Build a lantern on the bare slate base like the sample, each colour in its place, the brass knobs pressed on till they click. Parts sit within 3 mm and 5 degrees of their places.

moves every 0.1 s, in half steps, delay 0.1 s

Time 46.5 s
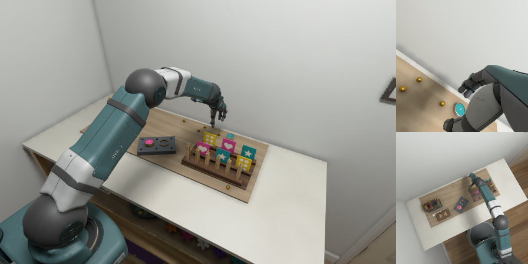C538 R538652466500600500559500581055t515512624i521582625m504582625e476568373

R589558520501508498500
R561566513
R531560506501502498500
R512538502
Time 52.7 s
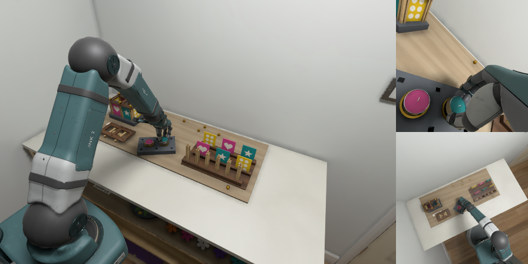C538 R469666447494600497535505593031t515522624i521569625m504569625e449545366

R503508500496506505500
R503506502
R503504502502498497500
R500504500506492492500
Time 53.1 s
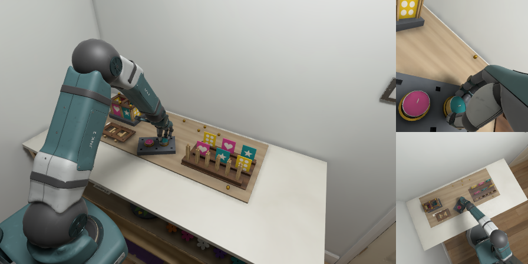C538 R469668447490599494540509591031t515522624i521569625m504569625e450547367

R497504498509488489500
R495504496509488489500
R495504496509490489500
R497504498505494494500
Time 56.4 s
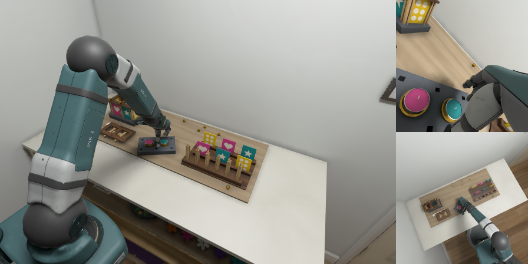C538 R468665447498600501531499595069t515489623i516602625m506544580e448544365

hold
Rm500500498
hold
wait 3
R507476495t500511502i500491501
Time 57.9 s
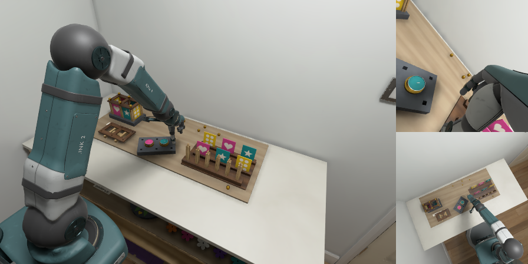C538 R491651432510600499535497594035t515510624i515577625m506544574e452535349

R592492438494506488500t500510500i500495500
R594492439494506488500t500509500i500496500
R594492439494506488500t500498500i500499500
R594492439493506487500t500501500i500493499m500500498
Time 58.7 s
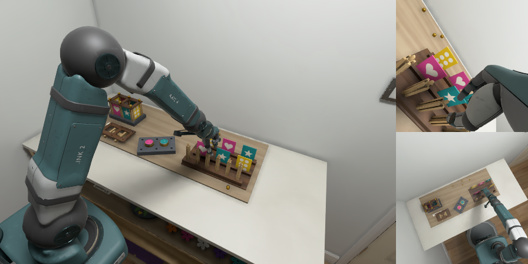C538 R529647407526596489542499591016t516524624i516567625m506543574e462535340

R557496461495502493500t499500500i499500500
R531498476497502495500t499501500
hold
Rt500501500i500501500
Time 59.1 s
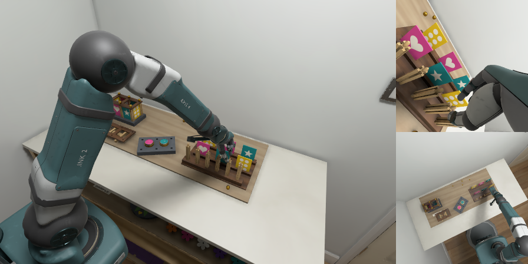C538 R539646401530594485544500590014t515525624i515566625m506543574e464535339

R501500498
hold
hold
hold
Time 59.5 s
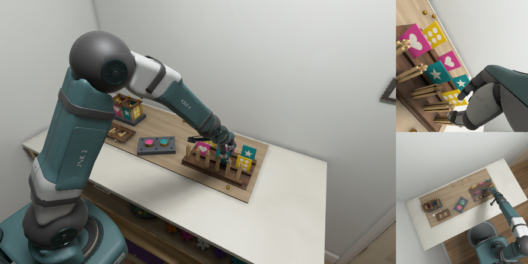C538 R539646401530594485544500590014t515526624i515567625m506543574e464535339

hold
hold
R503518500500502503500
R503538500
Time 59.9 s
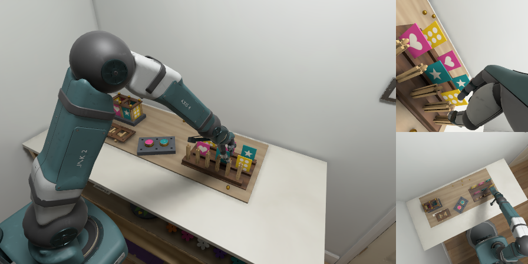C538 R539646401530594485544500590014t515526624i515567625m506543574e464535339

R503546500
R501542498
R498526499
hold
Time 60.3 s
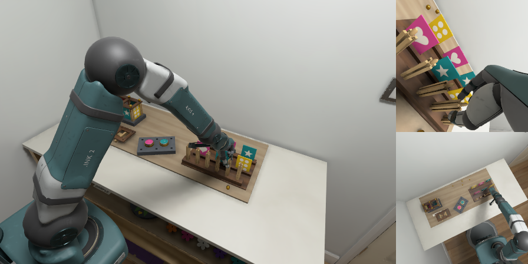C538 R539655400529595485545500589014t515526624i515567625m506543573e469539343

Rm500500502
Rt500504500i500496500
hold
Rt500504500i500496500
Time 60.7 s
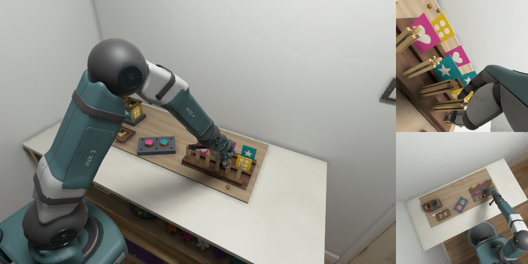C538 R539655400529595485545500589012t515527624i515566625m506543573e469539343

Rt500504500i500495500
Rt500504500i500495500
Rt500504500i500495500
Rt500504500i501495500
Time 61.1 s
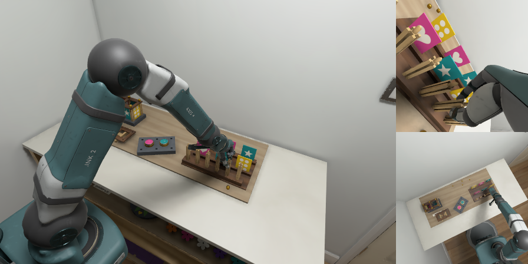C538 R539655400529595485545500589004t515533624i516560626m506543573e469539343

Rt500502499i500497499m500500501
Rt501506498i501493497m500500499
Rt501510496i502489495m500500497
Rt501511496i502489496m500500497
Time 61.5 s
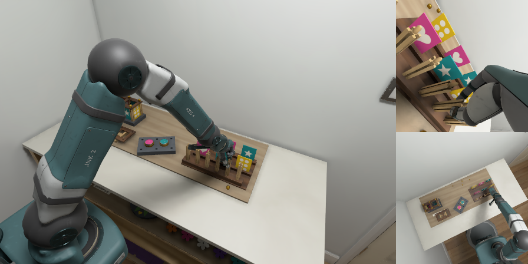C538 R539655400529595485545500589002t515534624i516558625m506543571e469539343

Rm500500497
Rt501511497m500500497
Rm500500497
Rm500500497
R500498500
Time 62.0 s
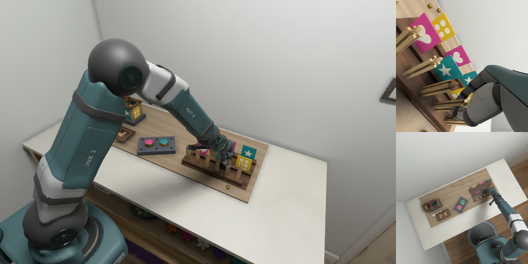C538 R539656400529595485545500589001t515534624i516558625m506544567e469539343

R500480500m500500497
R500458500t501509498i501491498
R500440500t501505499i501495499m500501498
R499432502t501504499i501496499m500501500
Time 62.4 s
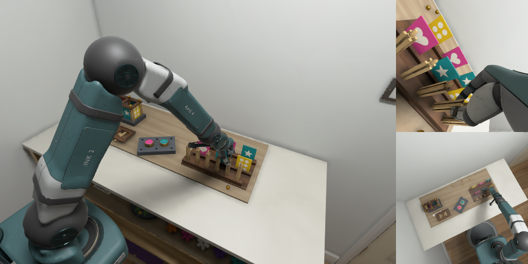C538 R539652400529595485545500589002t515534624i516558625m506544564e467537341

R495416506
R487400513500496500500m500500502
R471396523500492500500
R457404538500488500500
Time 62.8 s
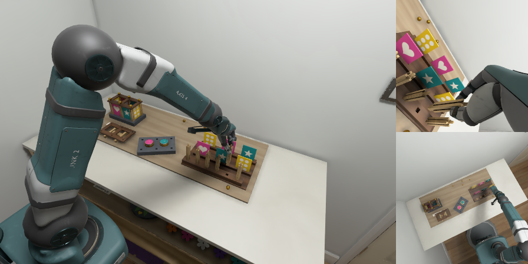C538 R538635402529595486544500590003t515534624i516559626m506545564e459532335

R441428552500484500500
R427454567499480502500
R416486574499478502500t501506499i500494498
R414512577500476500500t501507498i500493497m500500499
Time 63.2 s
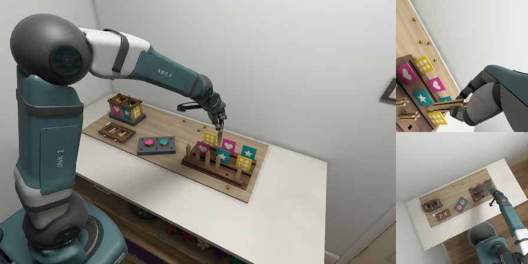C538 R527619412531595489533500594003t515534624i516559626m506544565e450529331

R414530577500476500500t501508497i501492497
R415542575500478500500t501509497i501491497m500500498
R416550574502478501500t501510497i501490497
R416552571502478501500t501511497i502489497
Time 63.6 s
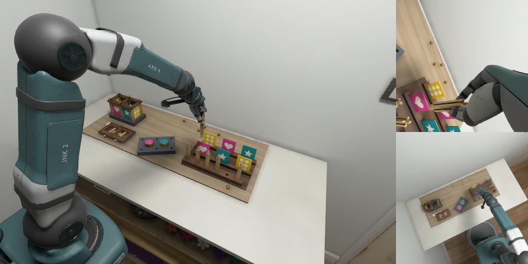C538 R510623427532594494517501599002t516534624i516558625m506544564e449530337

R416552571502480501500m500501499
R416552574502480501500
R417552572500480500500
R418554571500480500500
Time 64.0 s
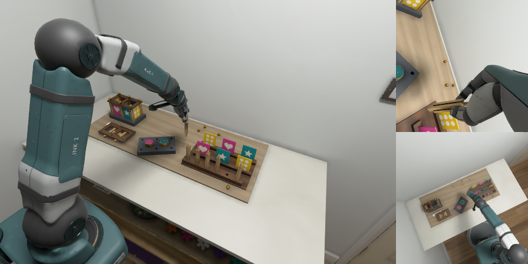C538 R493634442532595499502501600002t516534624i516558626m506545563e449534347

R425554563502482501500
R435556553503486500500
R458550533503490500500
R480542515500496500500
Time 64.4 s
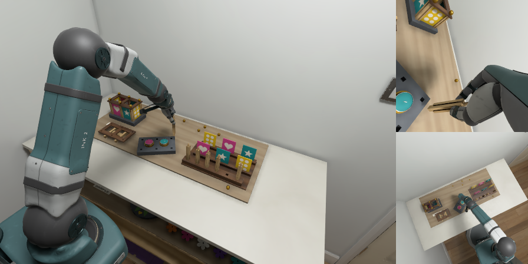C538 R479645455532595503490501599002t516534624i516558626m506545563e447540359

R492524504t501508498i501491497
R497508500t501505499i500495498
Rt501504499i500496498m500499501
Rm500499502
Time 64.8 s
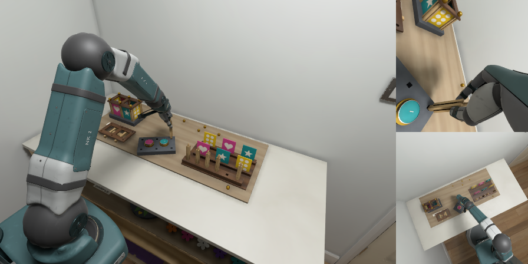C538 R476651456532595503488501599003t516534624i516558625m506545563e447542362

Rm500499502
R500500500m500500502
R500502500
R502506501
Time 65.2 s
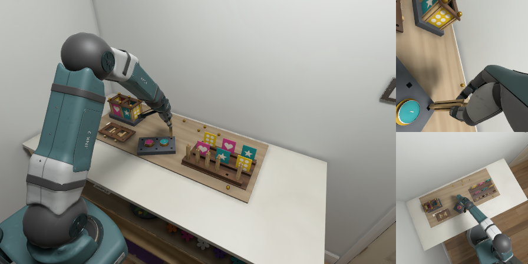C538 R476651456532595504488500599003t516534624i516559625m506544565e447542362

R502508501
R500508500
R500508500
Ri501495499
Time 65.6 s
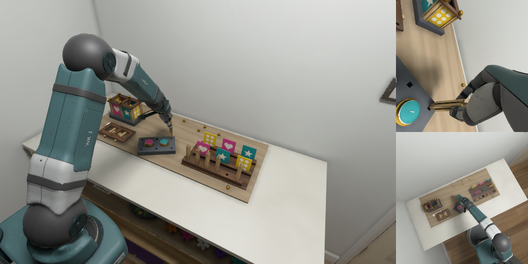C538 R476652457532595504488500599003t516534624i516559625m506545566e448543363

R500504500t500504499
hold
hold
R500496500
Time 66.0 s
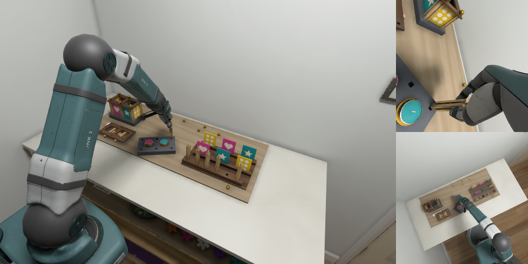C538 R476653457532595504488500599003t516534624i516559625m506545566e448543364

R500490500
R500490500
hold
hold
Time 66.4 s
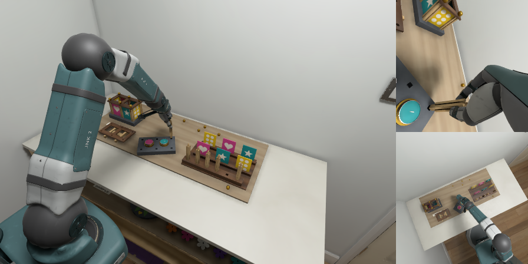C538 R476652457532595503488500599003t516534624i516559625m506545566e448543363

hold
R501502498502502501500
R501506498
R501510498
R501510498
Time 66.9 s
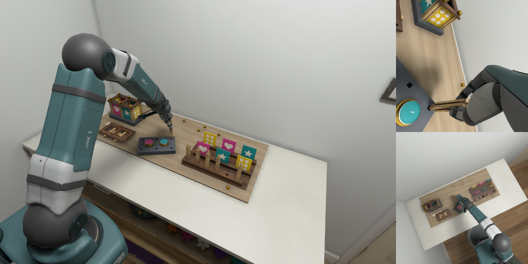C538 R476652457532595504489500599003t516534624i516559625m506545566e448543363

R501508498
R500508500
hold
hold
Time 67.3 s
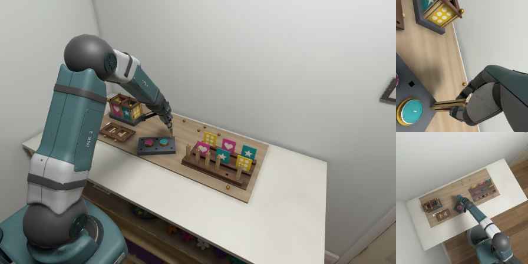C538 R476654456532595504489500599003t516534624i516559625m506545566e448544364

hold
R500502500
R502506501
R502512501
R501514498
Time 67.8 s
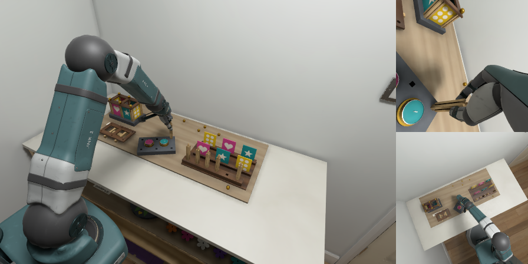C538 R476655457532595504489500599003t516534624i516559625m506545566e448544364

R500512500
R500508500
R500506500
hold
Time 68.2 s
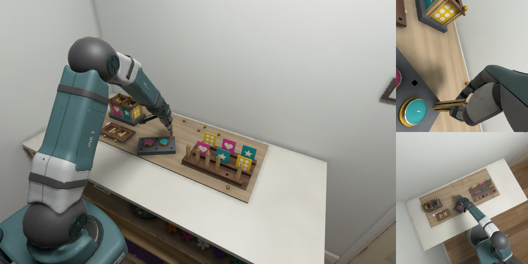C538 R476657457532595504489500599003t516534624i516559625m506545566e449545366

Rt500506498i500494498
Rt500507498i501493498m500500499
Rt501506498i501495498
R500502500t500502500i500498500
Rt500499500i500501500m500500501
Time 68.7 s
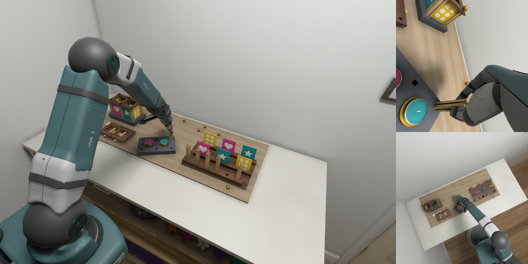C538 R476658457532595504489500599003t515534624i516558625m506545565e449545366

Rt500496500i500503500
Rt501495500i500505500
Rt500494500i499507500m500500503
Rt500497500m500500503
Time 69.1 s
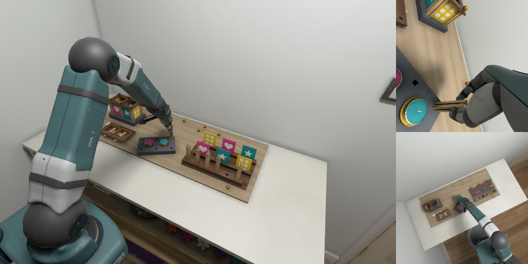C538 R476658457532595504489500599009t515529624i516563625m506545566e449545366

Rm500498507
Rm500499508
Rm499501508
Rm499501507
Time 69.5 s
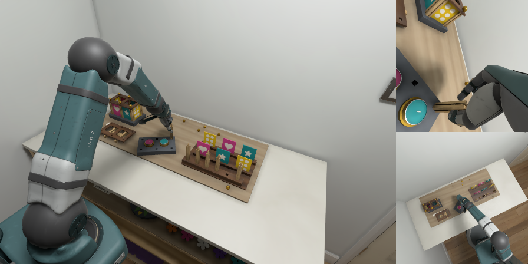C538 R476657457532595504489500599013t515527624i515567625m507543571e448545366

Ri500499500m499501508
hold
R498502499502502501500m500500503
Rm500500503
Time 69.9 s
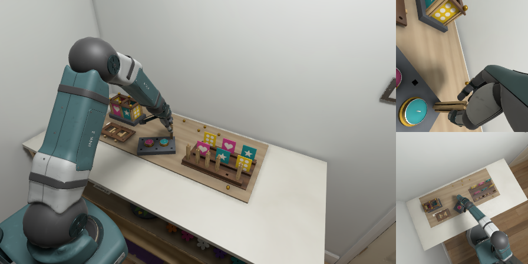C538 R477658457532595504489500599013t515527624i515566625m506544579e449545366

R500500500m500500502
hold
Rm500500499
R500490500m501499498
R500472500m500499497
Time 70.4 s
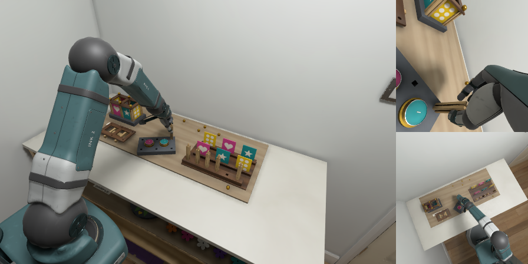C538 R477658457532595504490499599013t515527624i515566625m506544581e449545366

R504456495t500499500i500501500
R510450487499504502500m500499498
R528450471499510502500m500499498
R549458447499516504500m500500498
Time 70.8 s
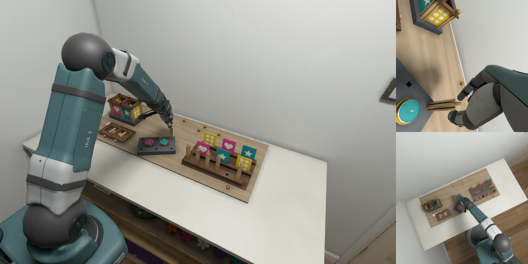C538 R477650455531595504491499600013t515526624i515566625m506543578e448542361

R567468428501522506500m500500498
R575480422499526507500
R579486420499528507500m500500498
R580490418501528506500
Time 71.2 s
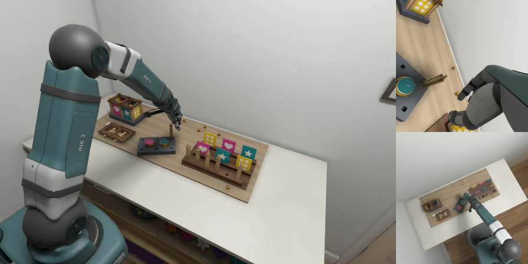C538 R489643442528596499505499600014t515526624i515567625m506543576e449536351

R581490417501528506500
R581488417501530506500
R580494418501530506500
R579504417501530506500
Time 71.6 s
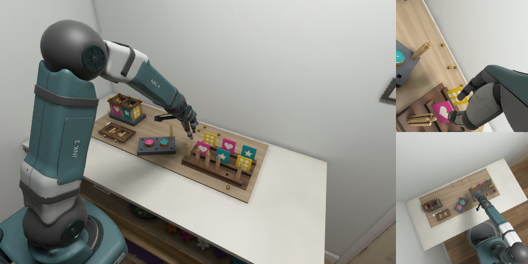C538 R507641424523597494529499596014t515526624i515567625m506543574e453532341

R569516429499526504500
R547530450500518503500
R528532471500510500500
R513520487
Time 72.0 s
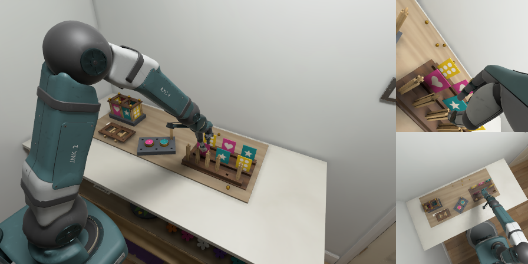C538 R517644412518598491543500590014t515526624i515567625m506543574e456532340

hold
hold
hold
R503516500498498499500
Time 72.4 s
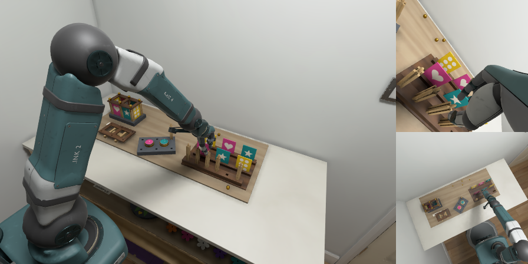C538 R519647410518598491545500589014t515526624i515567625m506543574e457533340

R503534500497496498500
R502544501
R500542500
R500526500
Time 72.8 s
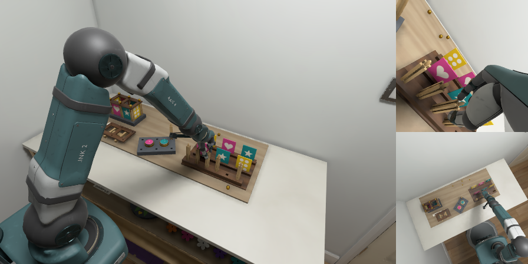C538 R519654410519598490543501590014t515526624i515567625m506543574e461536344

R500510500
hold
Rt500504500i500495500
hold
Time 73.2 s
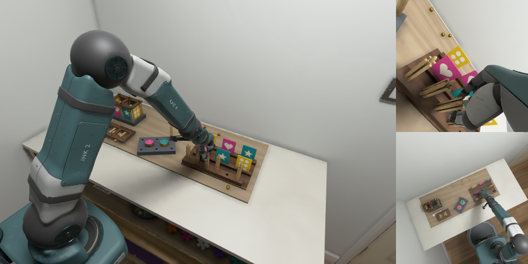C538 R519656410520598490543500590013t515526624i515567625m506543574e462537345

Rt500504500i500495500
Rt500504500i501495500
Ri501495500
Rt500504500i501494500
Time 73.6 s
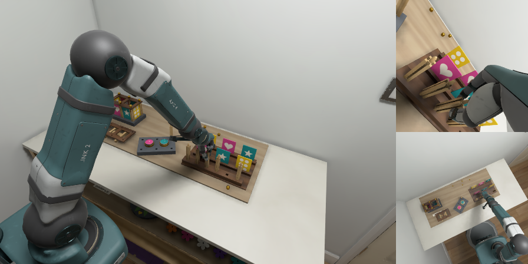C538 R519656410520598490543500590005t515532624i516560626m506543574e462537345

Rt499500500i500499500
Rt500504499i500495498m500500499
Rt501509497i501491496m500500497
Rt502512496i502489496
